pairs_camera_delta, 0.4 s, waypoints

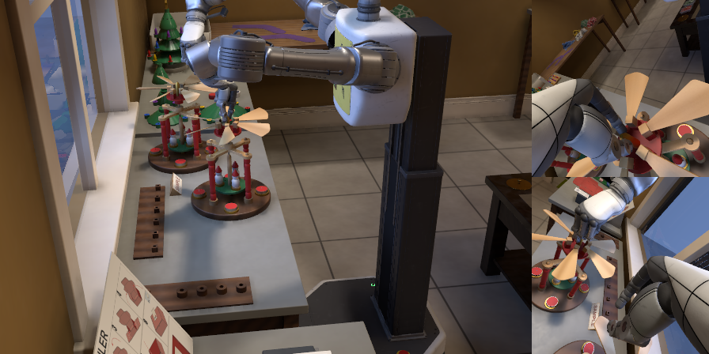R -223 -354 2066, 2 89 46, -23 46 -86, 10, tips 16 32 134, 17 69 136, 7 47 80, -11 44 71. L -117 -183 1908, -1 89 45, -42 40 -81, 3, tips 16 -37 134, 17 -63 135, 7 -48 68, -11 -47 60. Base. Camera 1015, -2 -89 -47

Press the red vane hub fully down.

R: position x=+0 y=+0 z=+0 grip=-1 thumb thumb_x=+0 thumb_y=+0 thumb_z=+0 index index_x=+0 index_y=+0 index_z=+0 middle middle_x=+0 middle_y=+0 middle_z=+0 ring ring_x=+0 ring_y=+0 ring_z=+0 | L: position x=+1 y=+0 z=+1 rotation rx=-0.5 ry=-1.1 rz=-0.1 grip=-2 thumb thumb_x=+1 thumb_y=-12 thumb_z=-3 index index_x=+2 index_y=+10 index_z=-4 middle middle_x=+0 middle_y=+1 middle_z=+0 ring ring_x=+0 ring_y=+1 ring_z=+0 | base forward=+0 left=+0 turn_left=+0.0
